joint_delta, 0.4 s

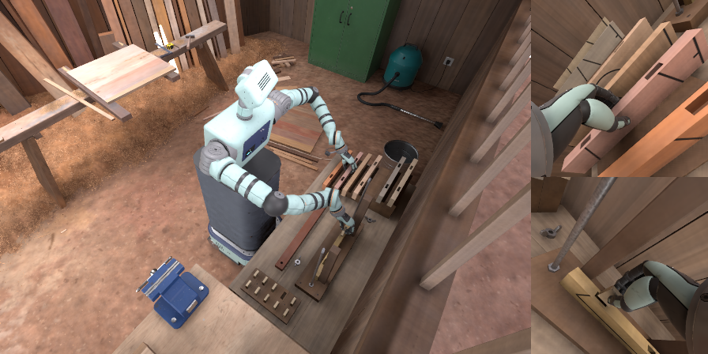R joints 93 24 -97 74 68 -68 105, 609 5 118, 3 -4 -100, 100 5 2, 6, tips 13 31 104, 17 49 105, 3 49 105. L joints 5 73 -24 114 37 -46 67, 445 387 63, 13 0 -99, -99 1 -13, 17, tips 13 -34 104, 18 -64 105, 3 -64 106. Torso joints 215. Base. Camera 710 -736 1286, -38 51 -77, 80 60 0

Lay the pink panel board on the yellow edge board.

R498498499499493501502494t500506498i500496499m500497499 L500501501501500500500485t500486494i500509498m500506499 B500500500
